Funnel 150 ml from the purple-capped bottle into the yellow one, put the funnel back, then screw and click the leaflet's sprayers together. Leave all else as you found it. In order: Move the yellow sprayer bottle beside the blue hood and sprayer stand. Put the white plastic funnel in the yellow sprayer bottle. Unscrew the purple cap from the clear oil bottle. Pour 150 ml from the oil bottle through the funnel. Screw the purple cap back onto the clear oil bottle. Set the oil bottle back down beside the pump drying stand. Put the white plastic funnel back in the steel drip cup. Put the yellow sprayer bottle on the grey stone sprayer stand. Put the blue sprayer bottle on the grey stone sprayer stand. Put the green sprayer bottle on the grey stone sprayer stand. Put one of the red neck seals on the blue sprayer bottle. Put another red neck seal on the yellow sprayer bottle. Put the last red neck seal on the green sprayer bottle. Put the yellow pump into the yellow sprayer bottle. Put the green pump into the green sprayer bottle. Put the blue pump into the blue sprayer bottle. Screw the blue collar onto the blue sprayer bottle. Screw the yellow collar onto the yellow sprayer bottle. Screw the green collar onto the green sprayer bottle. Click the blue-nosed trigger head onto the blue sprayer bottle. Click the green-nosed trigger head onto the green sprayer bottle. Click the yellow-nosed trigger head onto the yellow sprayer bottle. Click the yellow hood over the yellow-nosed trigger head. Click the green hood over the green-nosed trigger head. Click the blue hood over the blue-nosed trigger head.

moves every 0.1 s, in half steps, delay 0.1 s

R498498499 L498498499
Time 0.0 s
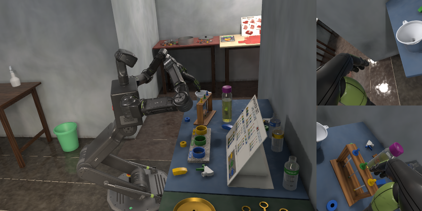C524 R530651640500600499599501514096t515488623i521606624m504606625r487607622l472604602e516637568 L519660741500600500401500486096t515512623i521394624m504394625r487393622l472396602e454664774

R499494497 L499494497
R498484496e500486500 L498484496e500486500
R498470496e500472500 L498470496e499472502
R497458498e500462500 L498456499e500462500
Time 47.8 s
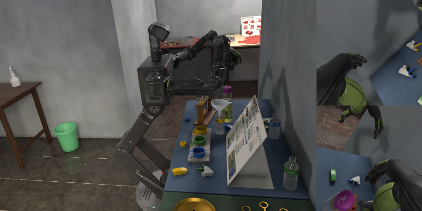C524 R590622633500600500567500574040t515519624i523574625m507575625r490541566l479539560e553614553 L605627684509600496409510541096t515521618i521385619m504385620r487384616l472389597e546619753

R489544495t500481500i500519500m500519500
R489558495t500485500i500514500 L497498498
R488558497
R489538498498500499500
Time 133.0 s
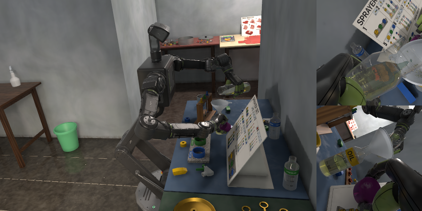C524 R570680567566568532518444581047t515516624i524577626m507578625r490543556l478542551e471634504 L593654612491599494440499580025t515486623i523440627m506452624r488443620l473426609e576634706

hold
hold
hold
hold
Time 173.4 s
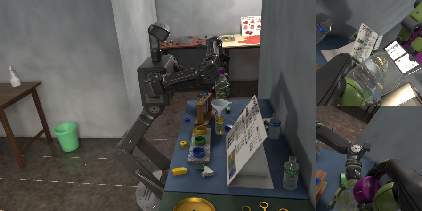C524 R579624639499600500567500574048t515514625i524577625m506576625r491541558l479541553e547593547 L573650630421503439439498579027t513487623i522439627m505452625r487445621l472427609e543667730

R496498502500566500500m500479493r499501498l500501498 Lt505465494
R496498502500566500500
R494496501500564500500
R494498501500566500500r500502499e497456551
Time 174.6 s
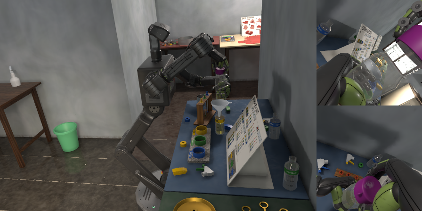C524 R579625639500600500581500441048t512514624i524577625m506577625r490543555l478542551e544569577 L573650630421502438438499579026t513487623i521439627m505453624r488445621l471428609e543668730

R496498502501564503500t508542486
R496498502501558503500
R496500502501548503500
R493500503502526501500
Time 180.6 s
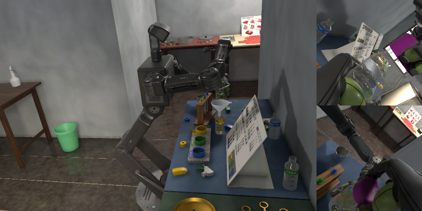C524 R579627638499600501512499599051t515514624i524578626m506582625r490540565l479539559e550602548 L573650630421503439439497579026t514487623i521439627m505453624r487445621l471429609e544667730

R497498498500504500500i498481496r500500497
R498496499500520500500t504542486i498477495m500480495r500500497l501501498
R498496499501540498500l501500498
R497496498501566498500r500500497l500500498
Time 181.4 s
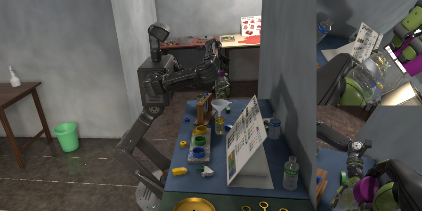C524 R579627638499600500570501572047t514516624i525578625m507580625r491540559l479540553e546592545 L573650630421504439439497579026t513487623i521439627m505453624r487445621l471429609e544667730

R497498501500558500500
R497496501501558498500r499501499l500501499
R496496499501556498500
R496496499500556500500
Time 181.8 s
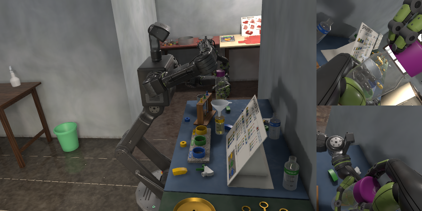C524 R579627638499600500593501536047t514516624i525578625m507580625r490541557l478541552e545583551 L573650630421503439439497579026t513487623i521439627m505453624r487446620l471429609e544667730

R497496501500558500500t507542486r500501499e499464548
R497496501500558500500
R496496499500556500500
R496496499499556502500
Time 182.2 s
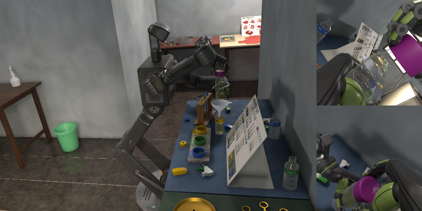C524 R579627638499600501600501494047t515516625i525578625m507580625r490542556l478541551e545576561 L573650630421503439439498579026t513487623i521439627m505453624r487446620l471429609e544667730

R496496499499556502500
R497496501502556501500e498482557
R497496501502556501500
R494496501501554503500
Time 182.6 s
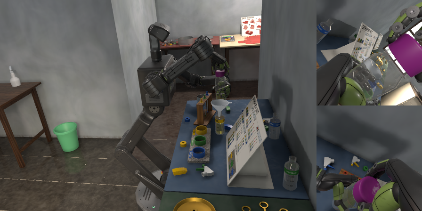C524 R579627638500600501589500454047t515516625i525578625m507580625r490542556l478541551e545572572 L573650630421503439439497579026t513487623i521439627m505453624r487446620l471429609e544667730

R494496501501548503500
R496496499501528503500
hold
hold
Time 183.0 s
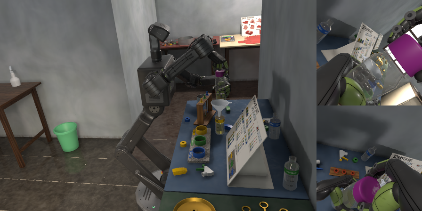C524 R579627639500600500573500432047t515516625i525578625m507580625r490542556l478541551e545571580 L573650630421503439439497579026t513487623i521439627m505453624r487446620l471429609e544667730

Rt505532491i497482496m499486496 Lt503465493
Rt501511498i499494499m500495499
Rt500499500i500501500m500501500 Li497531487
Rt500497500i501503500m500503500
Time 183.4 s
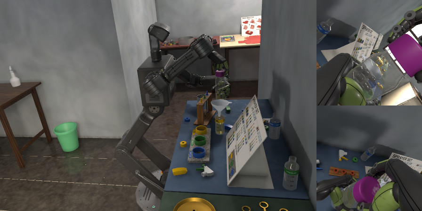C524 R579627638500600500573500431049t516515625i525579625m506580625r490542556l478541551e545571580 L573650630421504439439497579026t513487623i521439627m505453624r487446620l471429609e544667730

R496496499502500501500t500496500i500505500m500504500
R496498499t500483499i500516500m500516500r500500503l500499502 Lt504464493i496529488m500505498
Ri499515500m500520499r500499504l500498505
Rt500489499i499508499m500513499r500498507l500499504 Lt504463492i496530487m500505497
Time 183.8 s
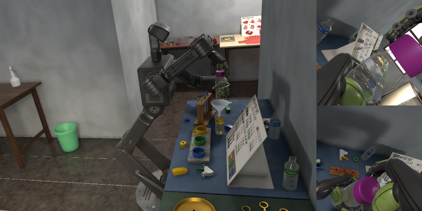C524 R579627639499600501573501431072t516504625i525591626m507592626r490542558l478541552e545571580 L573650630421503439439497579025t513487623i522441626m504453624r487445621l471428609e544667730

Rt500498500i499501500m500499500
Rm500494500r500499505l501500502
R497498498500496500500r500500502
R497498498500480500500m500498500r500500502l500500502 Lt504462492m501505497
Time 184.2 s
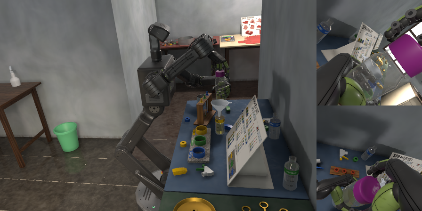C524 R579627639499600501573501432082t515499624i524595626m506596625r490540565l479540557e545571580 L573650630421503439439497579025t513487623i522442626m504453624r487445621l471429609e544667730

R498498496500460500500l500500502
R498498496501434498500 Lm500504498
R497498498501414498500e498514421 Lt504460490i497531486m500503499
R497498498501406498500l500499501
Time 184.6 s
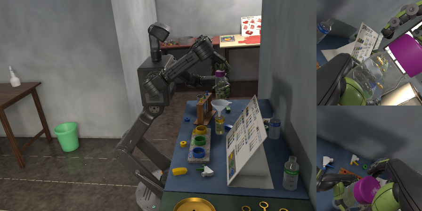C524 R579627639499600501593501464081t516499624i524595626m506595625r490540566l478540559e545573573 L573650630421503439439497579025t513487623i522442626m505454623r487445621l471429609e544667730

R497496498501404498500 Lt505459490m500505498
R498498496501404498500
R498498496501406498500e499554427 Li497531487r500503499
R497498498501404498500 Li497530487m501506497
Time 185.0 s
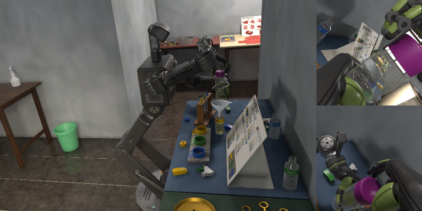C524 R578627639499600500594501534081t515499624i524595626m506595625r490540566l478539560e545581555 L573650630421503439439497579024t514487623i521443626m504453624r487445620l471429609e544667730

R497498498501406498500 Lt504460491r500502499
R499500497503424499500 Lt504462491i497532486m500505497
R499498497502446501500 Lt504462492i496531487m499503499
R498498499500470500500
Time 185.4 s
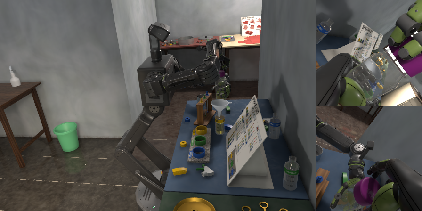C524 R578627639499600501557500582081t516499624i524595626m506595625r490540566l478539560e546593545 L573650630421503439439497579024t514487623i522442626m504453624r487446620l471429609e543667730

Lm501505497r500501500
Lt503463492i496531487m501506496
Lt503464492m501505497
Rt499507500i500495500m500494500 Lt503463492m500503499
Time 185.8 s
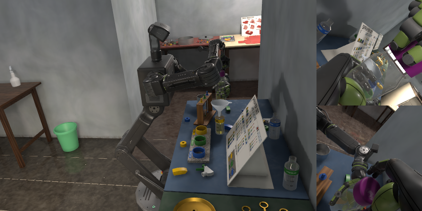C524 R578627639499600501550500587081t516499624i524595626m506595625r490540566l478539560e547596545 L573650630421503439439497579025t514487623i522440627m505454623r487445621l471429609e543667730

Rt499513500i500489500m500488500 Lr500502499
R497498498t500513500i500489500m500488500
Rt500512500i500490500m500488500
R497498498t500511500i500489500m500488500
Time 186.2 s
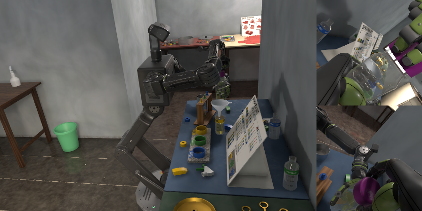C524 R578627639499600501550500587057t515511624i524584626m506583625r490540566l478539560e547596545 L573650630421503439439497579025t514487623i522440627m505453624r487446620l471429609e543667730

Rt500510500i500488500m500488500
Rt500498500i500494500m500499500
Rt501515498i499495499m500494498r500500499l501501499
Rt502531493i498488497m499487495r500500497l501501497
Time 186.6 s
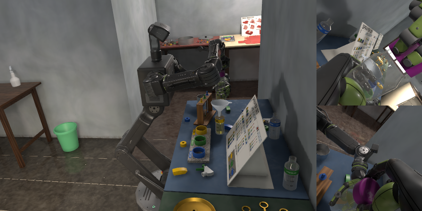C524 R579627639499600501550500587050t515512625i524577626m507578626r490540566l478539560e547596545 L573650630421503439439497579025t514487623i522440627m504453624r487446620l471429609e544667730

Rt504543486i498482495m499481493
Rt504541487m499480493r500500497l501500497
Rt504542486i498478495m500477493r500500497l500500498
R497498498r500500497l500500498
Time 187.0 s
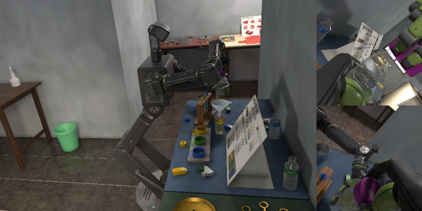C524 R578627639499600501550500587047t515516624i524577625m506579625r490540562l479540556e547596545 L573650630421503439439497579025t514487623i522440627m504453624r487446620l471429609e544667730

Rr500500497l500500498
hold
Rr500501497l500501498
hold
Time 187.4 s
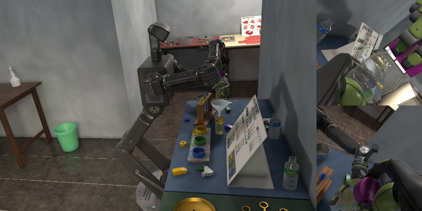C524 R578627639499600501550500587047t515516624i525577625m507579625r490540559l479540554e547596545 L573650630421503439439497579025t514487623i522440627m504453624r487446620l471429609e544667730

hold
R497498498500502500500r500501499l500501498
R497498498500520500500
R497498498500540500500
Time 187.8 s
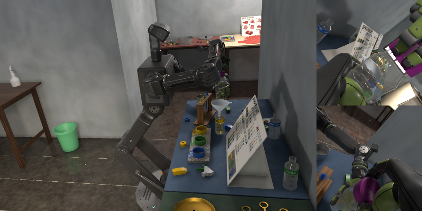C524 R578627638499600501552500585047t515516624i525577625m507579625r490541557l478541551e547595545 L573650630421503439439497579025t514487623i522440627m504453624r487446620l471429609e543667730

R496498499500566500500r499501499e488448514
R496498499500582500500
R496498502500578500500
R496498502500566500500
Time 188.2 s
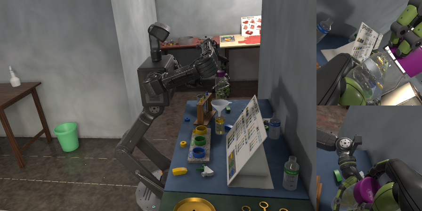C524 R578627638499600501587500550047t514516624i525577625m507579625r490542556l478542551e545586548 L573650630421503439439497579025t514487623i522440627m504453624r487446620l471429609e544667730

R497498501502558501500
R496500499501556503500
R496498499499558502500e498464552
R496498499499558502500t507541486r500501499
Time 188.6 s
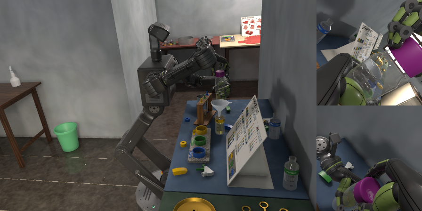C524 R579627639499600501600500508047t514516624i525577625m507579625r490542556l478542551e545578557 L573650630421503439439497579025t514487623i522440627m504453624r487446620l471429609e544667730

R494498501501556503500
R494498501501556503500
R494498501499556504500
R494498501499556504500
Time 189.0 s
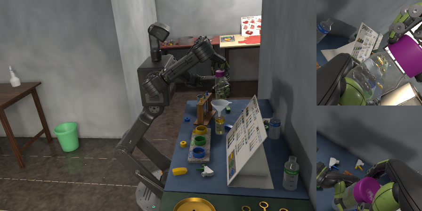C524 R579627639501600500594500466047t515516625i525577625m507579625r490543556l478542551e545573568 L573650630421503439439497579025t514487623i522441627m504453624r487446620l471429609e543667730

R494498501502558504500e499490555
R493498503502558504500
R493498503502556504500
R493498503502554504500
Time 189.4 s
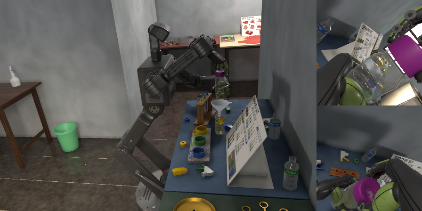C524 R579627638501600500571499430047t516516625i525577625m507579625r490543556l478542551e545571580 L573650630421503439439497579025t514487623i522441627m504453624r487446620l471429609e543667730

R494498501504552505500
R494500501504546505500
R493498503504528505500
hold
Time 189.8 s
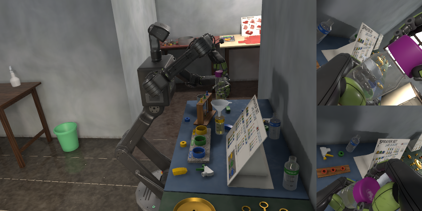C524 R579627638500600499542499409047t516516625i525577625m507579625r490543556l478542551e545572588 L573650630421504439439497579025t514487623i522441627m504453624r487446620l471429609e543667730

hold
hold
R497498498500500500500
hold
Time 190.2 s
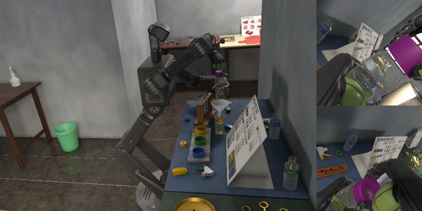C524 R579627638500600499540499408047t517516625i525577625m507578625r490543556l478542551e545573589 L573650630421504439438498579025t514487623i522440627m504453624r487446620l471429609e543667730

hold
hold
R497498498500500500500
hold
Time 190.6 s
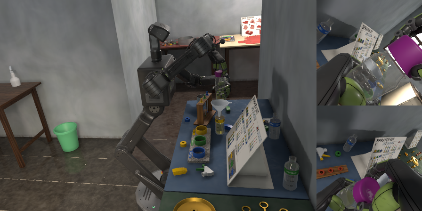C524 R579627638501600498540498408047t517516625i525577625m507578625r490543556l478542551e545572590 L573650630421504439439497579025t514487623i522440627m504453624r487446620l471429609e544667730

hold
hold
Rt502531492i497485497m499484496
Rt500509499i499496499m500495499
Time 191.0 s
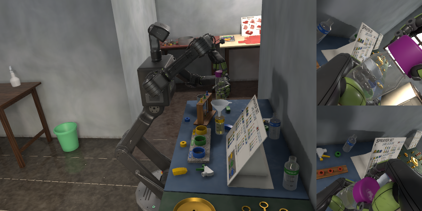C524 R579627638501600497540497409047t517515625i525577625m507578625r490543556l478542551e545572590 L573650630421504439439497579025t514487623i522440627m504453624r487446620l471429609e544667730

Rt500499500i500501500m500501500
Rt500497500i501503500m500503500
Rt500495499i500505500m500505500r500500501
Rt499483499i499518500m500518500r500499502l500499501
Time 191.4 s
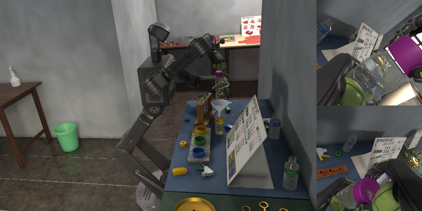C524 R579627638501600497540497409053t517512625i525580625m507581625r490543556l478542551e545572590 L573650630421504439439497579025t514487623i522440627m504453624r487446620l471429609e544667730

Rm499516500r500498506l501498505
Rt499491500i499509500m499508500r500499504l500499504
Rt499499500r500497504l501499506
Rm500498500r500498504
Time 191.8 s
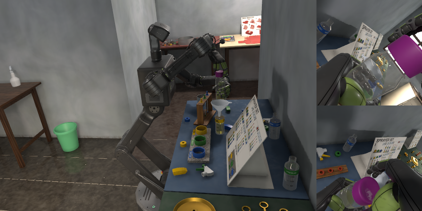C524 R579627638501600498540497408083t516498624i524596626m506596626r490541561l478540555e545572590 L573650630421503439439497579025t514487623i522440627m504453624r487446620l471429609e544667730

R497498498502494501500l501499504
R494498501507476505500l500500502
R495498504508454503500r500501501
R494498501503428499500r500501501
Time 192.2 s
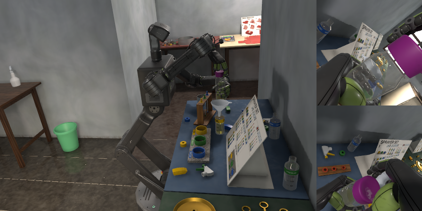C524 R579627639499600500551501414081t515499624i524595626m507594626r490539564l479539559e545572588 L573650630421503439439497579025t514487623i522440627m504453624r487446620l471429609e544667730

R496498499501408498500r500501501
R497496498501398498500e498506411
R498496496501398498500r500500501
R497498498501400498500
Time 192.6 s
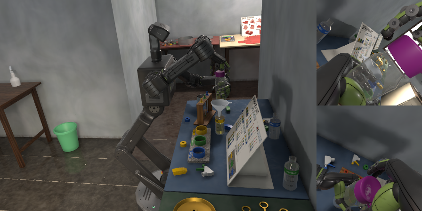C524 R578627639498600501594502467081t515499624i524595626m507594626r490540566l478539559e545573572 L573650630421503439439497579025t514487623i522440627m504453624r487446620l471429609e544667730

R497498498501398498500e500546408
R498498496501398498500
R498498496501398498500
R498500496503402499500
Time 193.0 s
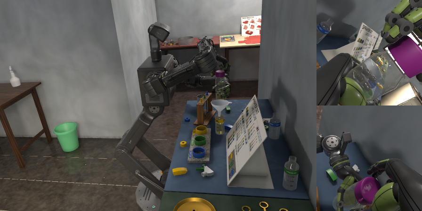C524 R578627639498600500591501541081t515499624i524595626m507594626r490540566l478539559e546582553 L573650630421503439439497579025t514487623i522440627m504453624r487446620l471429609e544667730

R499500497503406499500e506564463
R499500497503422499500
R498498499501442498500
R498498499501468498500
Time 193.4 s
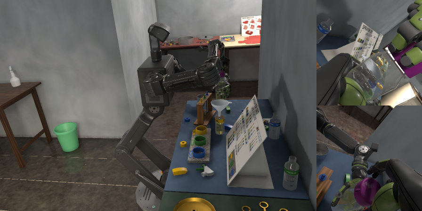C524 R578628639498600501549500587081t515499624i524595626m507594626r490540566l478539559e547595545 L573650630421503439439497579025t514487623i522440627m504453624r487446620l471429609e544667730

hold
R497498498
hold
Rt500507501i500495500m500495500
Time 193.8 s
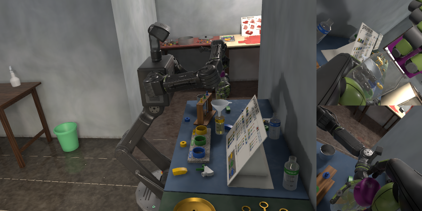C524 R578627639499600501541499591081t515499624i524595626m507594626r490540566l478539559e548598545 L573650630421503439439497579025t514487623i522440627m504453624r487446620l471429609e544667730

R498498496t500513501i500489500m500489500
R499498494t500512500i500489500m500488500
R499498494t500509500i500489500m500488500
Rt500508500i500489500m500488500
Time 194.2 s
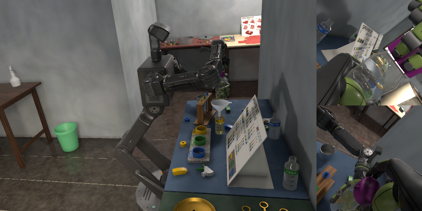C524 R578627638499600501541500591058t515511625i524584626m506583626r490540566l478539559e548598545 L573650630421503439439497579025t514487623i522440627m504453624r487446620l471429609e544667730

Rt500509500i500488500
Rt500498499i500499499m500499499
Rt501514498i499494499m499493498r500500499l500500499
Rt502530493i498487497m499486495r500500497l501500497
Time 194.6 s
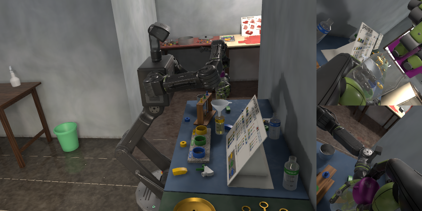C524 R579627638499600501541499591051t515512625i524578626m507579626r490540566l478539559e548598545 L573650630421504439439497579025t514487623i522440627m504453624r487446620l471429609e544667730

Rt503541488i498480496m499480493
R497498498500504500500t503539488r500500497l501501497
R497498498500520500500t503540488i498477495m500476493r500500497l501500498
R497498498500540500500t504540487i497477495r500500497l500500498
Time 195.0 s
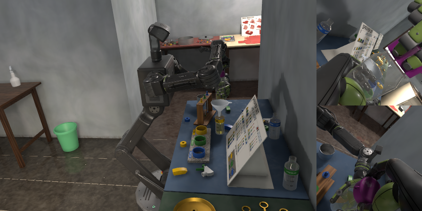C524 R578628638498600501543500590047t515516624i525577625m506578625r490540562l479540556e548598545 L573650630421504439439497579025t514487623i522440627m504453624r487446620l471429609e544667730

R496498499499566502500r500500497l500500498 Lt502464492m500504498r501501500
R496498499499582502500e488436521
R496498499500576500500r500501497l500501498
R496498499500566500500
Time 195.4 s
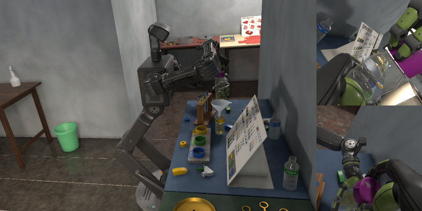C524 R578628638498600501581501559047t514515624i524576625m507578626r490540559l479540554e546589546 L573650630421503439439497579025t513487623i522440627m504453624r487445621l471429609e544667730

R497498501499560502500
R497498501499558502500r500501499l500501498
R496498499499556502500
R494498498499556502500e499466550
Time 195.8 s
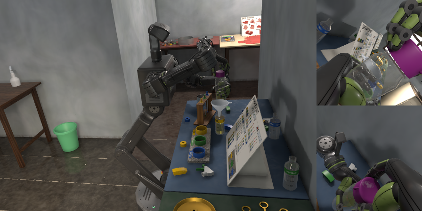C524 R579628638499600501598500518047t514515624i524576625m507578626r490541557l478541551e545580554 L573650630421503439439497579025t513487623i522440627m504453624r487445621l471429609e544667730

R493498500499558504500t506541487r499501499
R494498501499558504500
R494498501499558504500
R494498501499556504500
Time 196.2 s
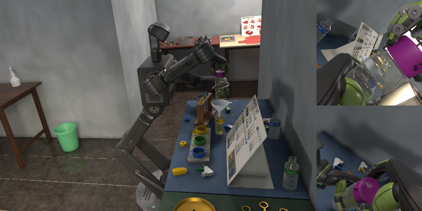C524 R579628638500600501597501476047t515515625i524576625m507578625r490542556l478542551e545574565 L573650630421503439439497579025t513487623i522440627m504453624r487445621l471429609e543667730

R494498501499556504500
R493498500501556503500e499490555
R492498502502556504500
R493498503501556506500
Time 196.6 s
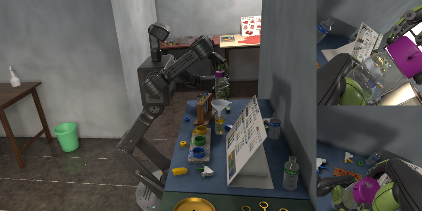C524 R579628638501600500578500438047t515515625i524576625m507577625r490542556l478542551e545572577 L573650630421503439439497579025t513487623i522440627m504453624r487445621l471429609e543667730

R493498503501554506500
R493498503504546505500
R493498503504526505500 Lt503465493m501505498r500502499
hold
